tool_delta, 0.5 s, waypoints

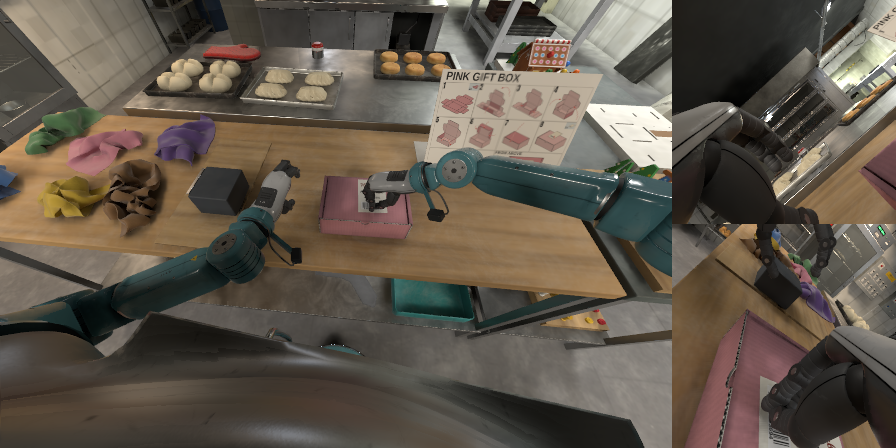R 96 457 360, -17 98 8, -89 -19 41, 0, tips 12 42 120, 22 46 124, 4 49 124. L -102 393 362, 14 70 70, -14 71 -69, 50, tips 15 -14 124, 21 -79 125, 4 -79 125. Base. Camera 541, 0 83 55, 100 0 0

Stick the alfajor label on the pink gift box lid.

R494474454501501499540t501472503i501529502m499528502 L500500501500500500501t500500500i500500500m500499500 B500501500
